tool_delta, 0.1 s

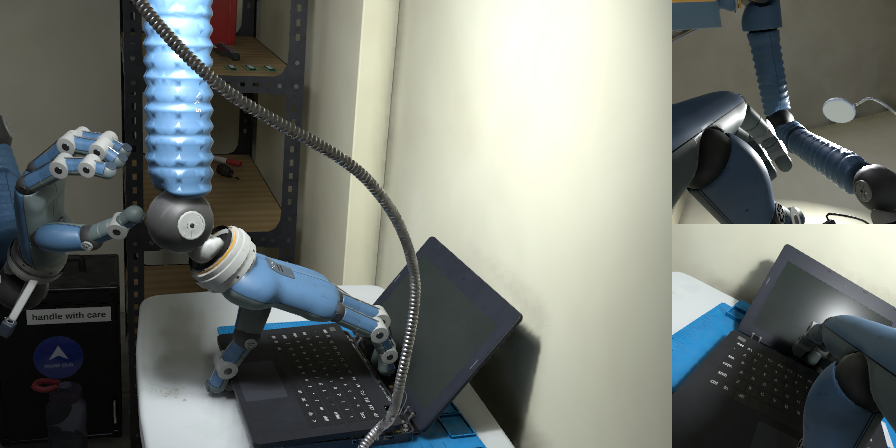R -15 604 1089, 10 99 11, 95 -13 27, 154, tips 26 -43 182, 38 192 181, 7 193 182, -22 193 176. L -287 369 1148, 90 -32 -29, 37 91 16, 53, tips 26 -35 198, 37 -114 199, 7 -115 199, -22 -115 194. Camera 1310, 2 33 95, 100 -7 0

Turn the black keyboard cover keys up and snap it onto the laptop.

R493501493496497499499t500500500i500499500m500499500r500500500 L500500500t500500500i500500500m500500500r500500500
